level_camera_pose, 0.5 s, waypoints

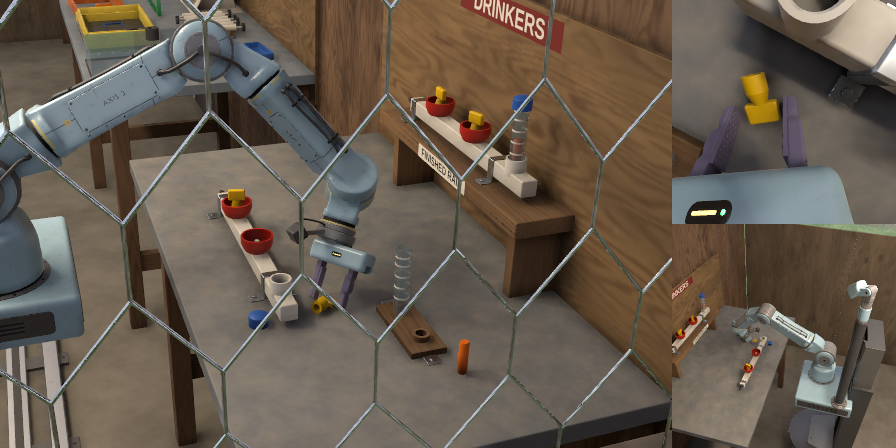R -21 769 1302, -28 85 -45, -84 1 54, 44. Base. Camera 787, 1 44 90, 100 -1 0
R495692575472585455416501554044 B500500500

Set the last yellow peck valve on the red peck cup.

R495692576456558431416501554044
